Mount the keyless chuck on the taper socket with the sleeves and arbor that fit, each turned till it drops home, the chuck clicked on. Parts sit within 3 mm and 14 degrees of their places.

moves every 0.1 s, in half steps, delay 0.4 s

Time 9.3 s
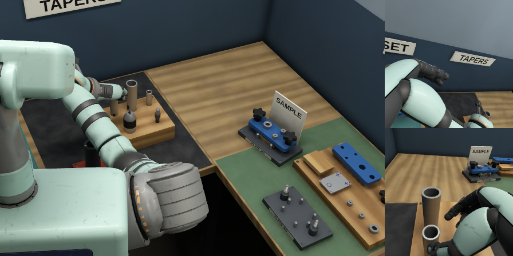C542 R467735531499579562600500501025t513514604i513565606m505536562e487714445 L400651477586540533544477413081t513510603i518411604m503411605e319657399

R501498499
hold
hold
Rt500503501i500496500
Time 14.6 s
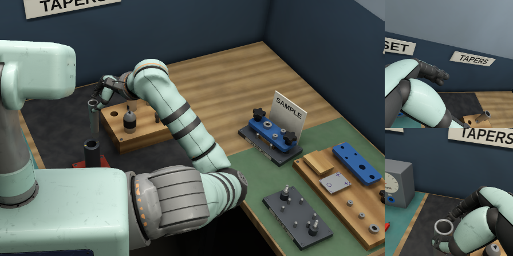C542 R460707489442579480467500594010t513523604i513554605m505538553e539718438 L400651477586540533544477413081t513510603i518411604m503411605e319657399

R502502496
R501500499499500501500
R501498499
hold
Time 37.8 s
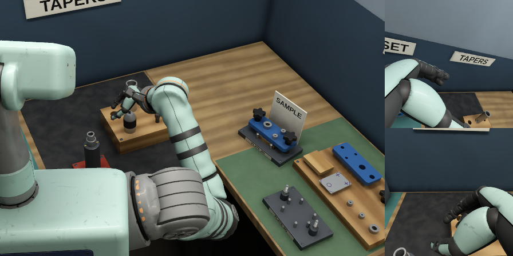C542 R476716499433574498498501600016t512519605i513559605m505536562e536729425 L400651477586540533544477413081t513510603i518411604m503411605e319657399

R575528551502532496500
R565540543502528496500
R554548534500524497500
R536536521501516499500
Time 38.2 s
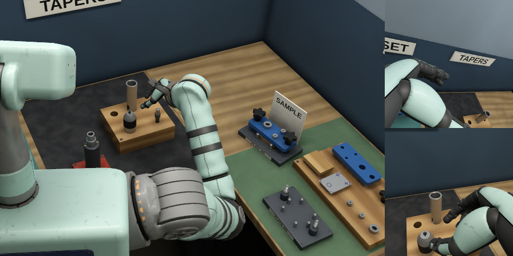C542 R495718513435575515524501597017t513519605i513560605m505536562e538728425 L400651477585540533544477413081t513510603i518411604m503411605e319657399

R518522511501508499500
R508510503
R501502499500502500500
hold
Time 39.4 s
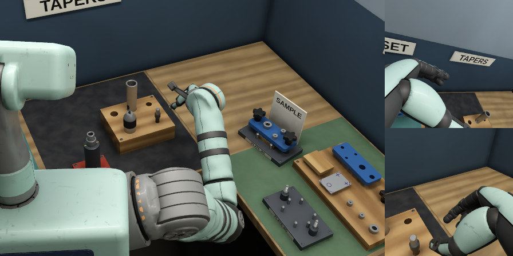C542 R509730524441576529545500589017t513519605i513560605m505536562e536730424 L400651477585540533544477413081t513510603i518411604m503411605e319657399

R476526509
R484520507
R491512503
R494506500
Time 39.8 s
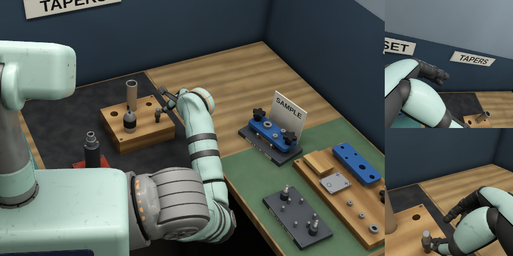C542 R502737527441576529545500589017t513519605i513560605m505536562e531731425 L400651477585540533544477413081t513510603i518411604m503411605e319657399

hold
hold
hold
Rt500506500i500494500
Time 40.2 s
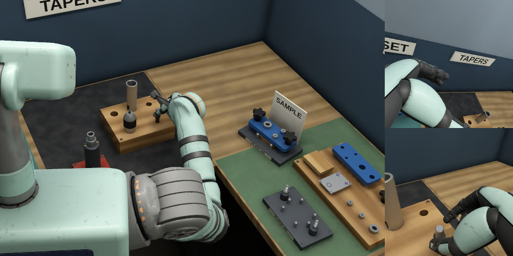C542 R499741528441576529545500589017t513519605i513560605m505536562e529732425 L400651477586540533544477413081t513510603i518411604m503411605e319657399

hold
Rt500506500i500494500
Rt500505500i500494500
Rt500505500i501494500
Rt500505500i501494500
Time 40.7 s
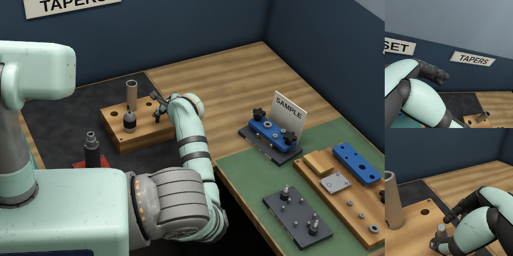C542 R499742528441576529545500589011t513523605i513556606m505536562e529732425 L400651477586540533544477413081t513510603i518411604m503411605e319657399

Rt500505500i501494500
Rt500502499i500497499
Rt500506498i500493498m500500499
Rt501510496i502490496m500500497
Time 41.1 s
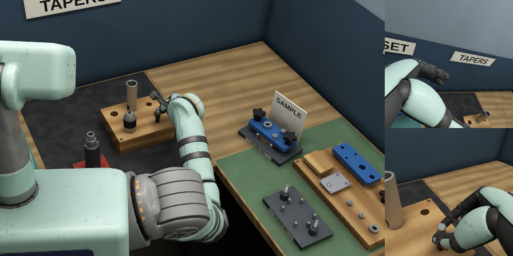C542 R499742528441576529545500589003t513528605i513550606m505536562e529732425 L400651477586540533544477413081t513510603i518411604m503411605e319657399

R501494499t501512496i502489496
R501488499t501513496i502488496m500500497
R501474499m500500497
R500456497
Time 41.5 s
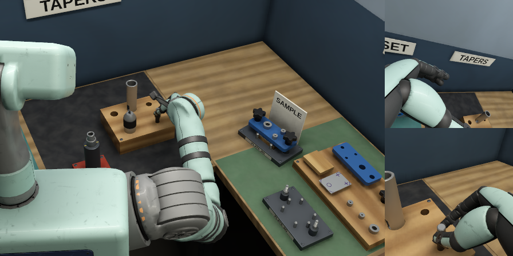C542 R499742528441576529545500589001t513529605i513548606m505537561e529732425 L400651477586540533544477413081t513510603i518411604m503411605e319657399

R500440497t501512496m500500497
R501428499
R501424499
R500428497i502488495m500500498
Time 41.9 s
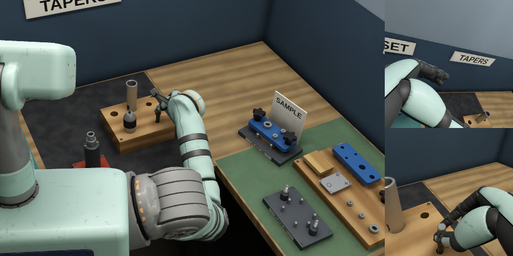C542 R499737528441576529545500589001t513529604i513548606m505537558e530731427 L400651477586540533544477413081t513510603i518411604m503411605e319657399

R500444497
R501464499
R501480499m500501498
hold
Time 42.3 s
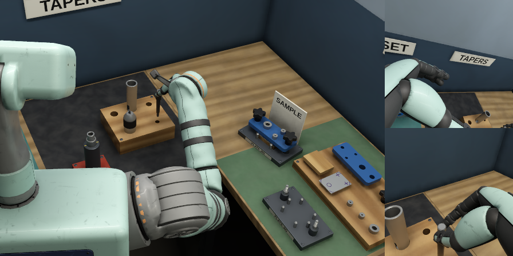C542 R499721528441576529545500589001t512529604i513548606m505537556e530727432 L400651477586540533544477413081t513510603i518411604m503411605e319657399

hold
hold
R499496496500498500500
R497496494500496500500
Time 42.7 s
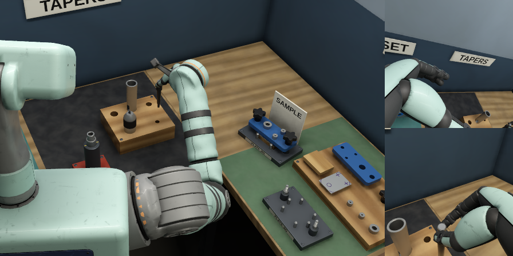C542 R499717528441576529545500589001t512529604i513548605m505538554e530725434 L400651477586540533544477413081t513510603i518411604m503411605e319657399

R493494493500492500500
R488490487500484500500
R480486478500474500500
R473484471500464500500
R467480465501456501500
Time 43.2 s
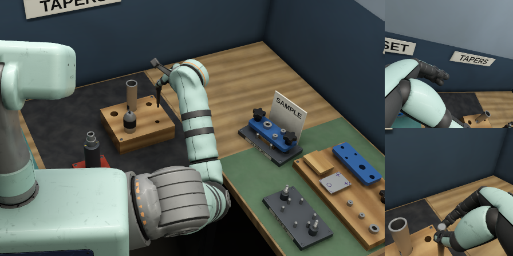C542 R498717528441576528543500590001t512529604i513548605m505538553e530725434 L400651477586540533544477413081t513510603i518411604m503411605e319657399

R462478462501450501500
R459476459500446500500
R455476457499444501500e501478521
R455476457499444501500e495478524
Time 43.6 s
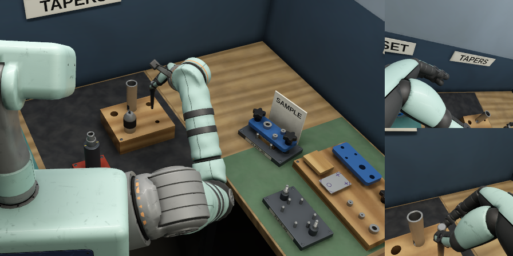C542 R493714523436576514522500598001t512529604i513548605m505538553e533724435 L400651477586540533544477413081t513510603i518411604m503411605e319657399

R455476457500444500500e495474527
R455476457500444500500e493472531
R453476456499444501500e489470532
R452478457499444501500e483470535
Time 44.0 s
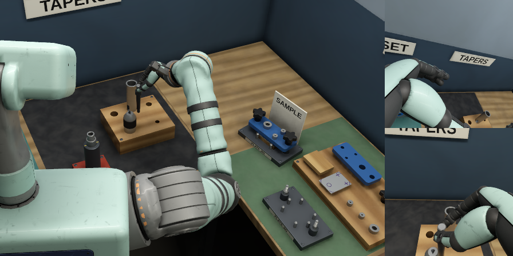C542 R483710513436576488481500598001t512529604i513548605m505538553e535719439 L400651477585540533544477413081t513510603i518411604m503411605e319657399

R452478457500444500500t502512496e478468535
R452482457500446500500e473470533
R455486457499448501500e471470530
R459492462499452501500e469474526
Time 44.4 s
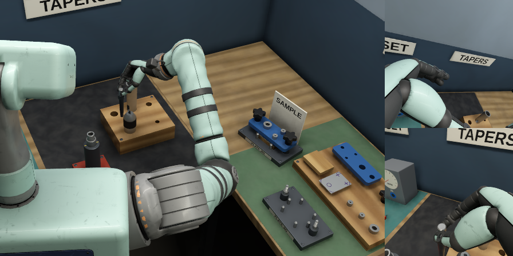C542 R473706503446576463443500582001t512529604i513548605m505538553e532713445 L400651477585540533544477413081t513510603i518411604m503411605e319657399

R463496466500458500500e468480522
R473500474500468500500
R482504481500478500500
R491504487500488500500
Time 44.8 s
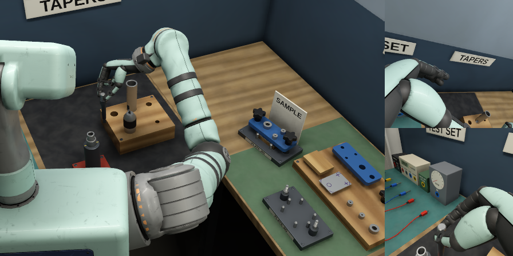C542 R463703494466576444415500553001t513529604i513548605m505538553e527707451 L400651477585540533544477413081t513510603i518411604m503411605e319657399

R497504491500494500500
R502502496
R501502499
R501500499
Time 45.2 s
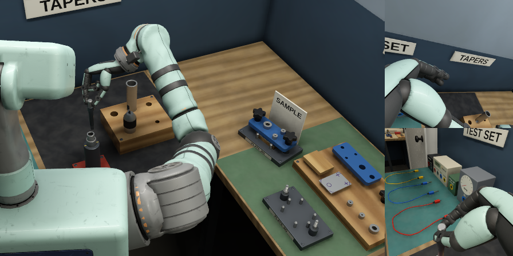C542 R458704489479576438406500533001t513529604i513548605m505538553e523705454 L400651477586540533544477413081t513510603i518411604m503411605e319657399

hold
hold
R503498497
R503502497
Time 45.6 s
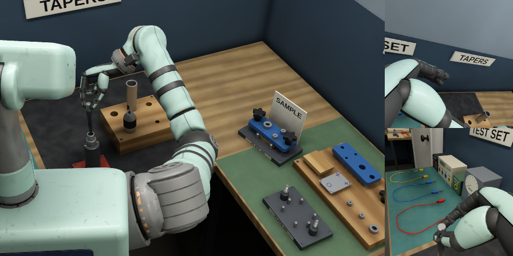C542 R457705488480576438405500531001t513529604i513548605m505538553e522706454 L400651477585540533544477413081t513510603i518411604m503411605e319657399

R501504499
R500506497
R500508497
R501508499
hold
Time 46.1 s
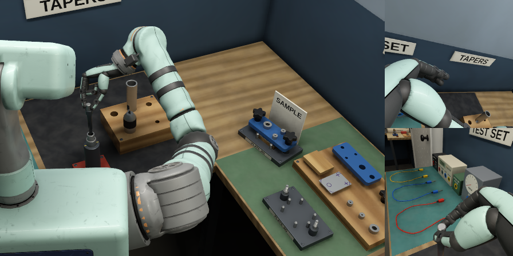C542 R457706488480576438405500531001t513529604i513548605m505538553e522706453 L400651477586540533544477413081t513510603i518411604m503411605e319657399

hold
hold
R502502496
R502508496
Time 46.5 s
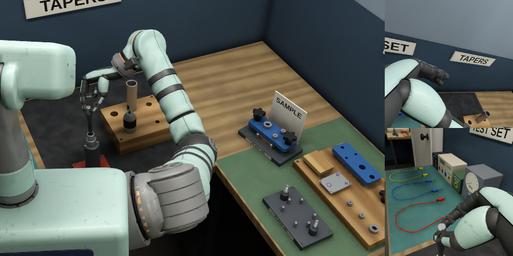C542 R457708488480576438405500531001t513529604i513548605m505538553e522707453 L400651477586540533544477413081t513510603i518411604m503411605e319657399

R503520497
R503530497
R501534499
R501534499
R503528497e486518488
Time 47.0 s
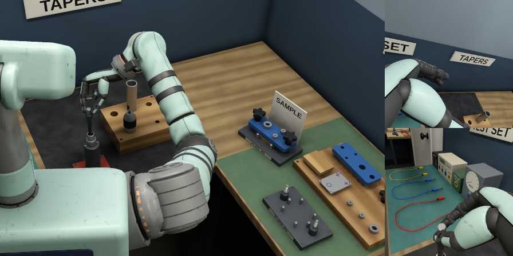C542 R457710488480576438405500531001t513529604i513548605m505538553e522709452 L400651477586540533544477413081t513510603i518411604m503411605e319657399

R502522496e488516490
R500518497
R501510499
R503502497
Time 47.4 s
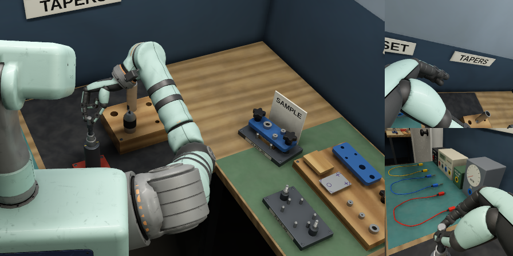C542 R457718488480575438405500531001t513529604i513548605m505538553e520713449 L400651477586540533544477413081t513510603i518411604m503411605e319657399

R503500497
hold
hold
hold
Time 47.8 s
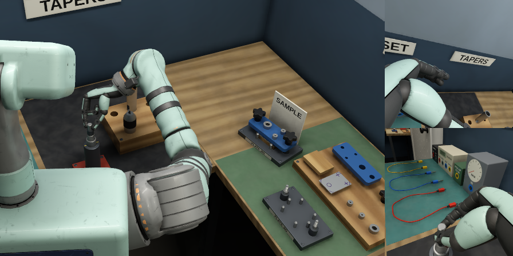C542 R457722488480575438405500531001t513529604i513548605m505538553e520714448 L400651477586540533544477413081t513510603i518411604m503411605e319657399

R501496499t501506498i501494498
Rt501500500i500499500
R503496500t500499500i500501500
Rt500499500i500502500
R503494500t500498500i500502500
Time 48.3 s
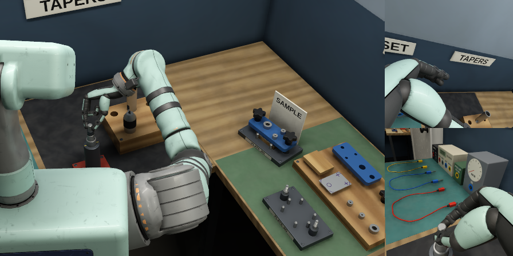C542 R457722488480576438405500531001t513529604i513548605m505538553e519714448 L400651477586540533544477413081t513510603i518411604m503411605e319657399

R504490504t500497500i500503500
R507480510500502500500t500492500i499508500m500499503
R511470517500504500500t500487500i499513500
R519472523500514500500t500484500i500517500m500499506
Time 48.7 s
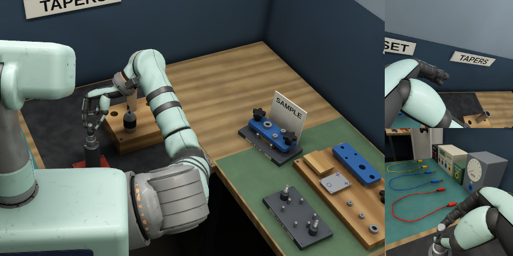C542 R458722488480576438405500531004t513527605i513550606m505538553e519714448 L400651477586540533544477413081t513510603i518411604m503411605e319657399

R529478525501526501500t500486500i500515500m500500504
R537490523501538501500m500500505
R545502521500548500500m500500504e528532468
R546510520500552500500e524538461
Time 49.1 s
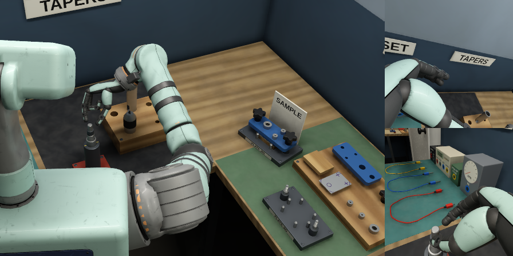C542 R459717492478576438406500534017t513518605i512560606m505537556e521710451 L400651477586540533544477413081t513510603i518411604m503411605e319657399

R545510521501554499500e524538458
R545510521501554499500e523536460
R543512520500554500500e518534458
R543510520500554500500e513530458
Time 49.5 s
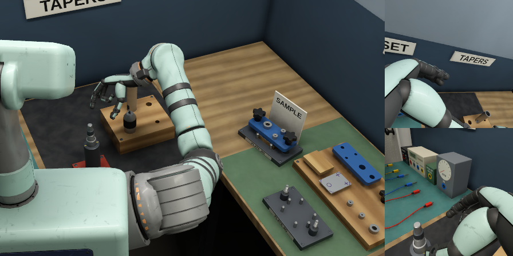C542 R467717498460576448421500562034t513507605i513572606m505537561e527716444 L400651477586540533544477413081t513510603i518411604m503411605e319657399

R542510518501554499500e507528461
R542512518501554499500e501528463
R542512518501554499500e497526467
R542510518500554500500e493524471
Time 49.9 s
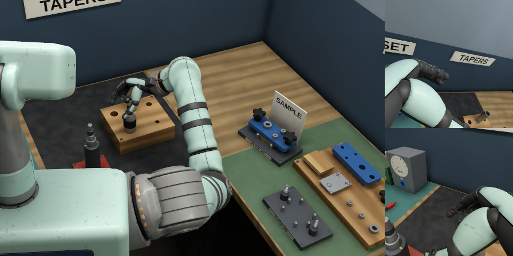C542 R476720504443576469453500588035t513507605i513572606m505537562e532724435 L400651477586540533544477413081t513510603i518411604m503411605e319657399

R539510518500552500500e487522474
R535510517500548497500e482518481
R529506514500540497500
R518504508500526500500
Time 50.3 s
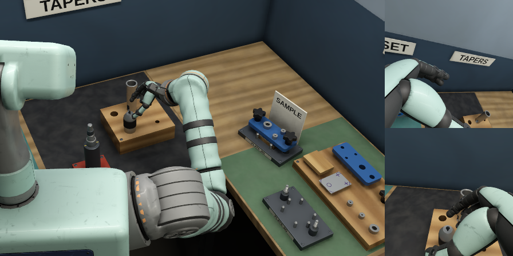C542 R485723509436576495493500600035t513507605i513572606m505537562e532730427 L400651477586540533544477413081t513510603i518411604m503411605e319657399

R508502503500514500500
R503500500501506499500
R501498499
hold
